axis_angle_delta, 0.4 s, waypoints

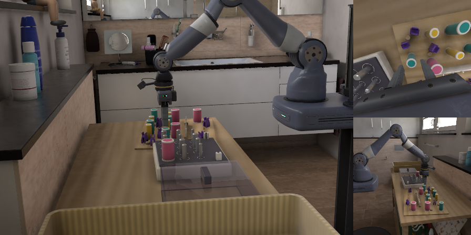R 597 -15 876, 0 0 -100, 0 -100 0, 46. Base. Camera 703 1532 1256, -9 -97 -23, -99 10 -3

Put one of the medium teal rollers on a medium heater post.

position: -0.1 0.3 -3.3; rotation: -0.91 -0.39 -0.15 0.1
base: 0.0 0.0 0.0
